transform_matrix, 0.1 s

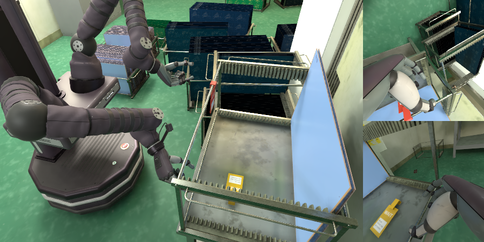R 682 -211 510, 72 19 -67, 20 -98 -5, 51, tips 15 -4 140, 15 89 141, 6 35 80, -8 32 70, -22 32 62. L 581 183 704, 91 41 -1, 5 -9 99, 34, tips 15 -7 140, 16 -77 141, 7 -35 79, -9 -32 70, -22 -31 63. Camera 835 -683 1234, -25 70 -67, 96 29 -6
right matrix: 0.667 0.205 0.716 0.682 0.099 -0.977 0.186 -0.211 0.738 -0.053 -0.672 0.510; gripper: 0.051; thumb: 0.015 -0.004 0.140; index: 0.015 0.089 0.141; middle: 0.006 0.035 0.080; ring: -0.008 0.032 0.070; little: -0.022 0.032 0.062
left matrix: -0.406 0.049 0.913 0.581 0.908 -0.091 0.409 0.183 0.103 0.995 -0.008 0.704; gripper: 0.034; thumb: 0.015 -0.007 0.140; index: 0.016 -0.077 0.141; middle: 0.007 -0.035 0.079; ring: -0.009 -0.032 0.070; little: -0.022 -0.031 0.063

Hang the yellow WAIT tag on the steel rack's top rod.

right matrix: 0.666 0.206 0.717 0.750 0.100 -0.977 0.188 -0.212 0.739 -0.053 -0.672 0.492; gripper: 0.040; thumb: 0.015 0.002 0.140; index: 0.015 0.083 0.141; middle: 0.006 0.035 0.081; ring: -0.009 0.032 0.071
left matrix: -0.406 0.052 0.912 0.581 0.908 -0.091 0.409 0.183 0.104 0.994 -0.010 0.704; middle: 0.007 -0.035 0.080; ring: -0.008 -0.032 0.070
